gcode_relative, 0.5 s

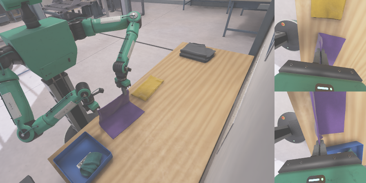R 465 -39 936, 2 6 -100, 100 -5 1, 3. L 485 207 935, 2 -5 -100, 100 -5 2, 4. Base. Camera 1109 -301 1646, -52 53 -67, 77 63 -10

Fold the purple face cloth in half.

T1 G91 G1 X37.8 Y-0.8 Z-23.2 A1.0 B11.5 C-1.2 S0.0
T2 G91 G1 X46.7 Y-1.8 Z-23.9 A0.7 B11.5 C-1.1 S5.4
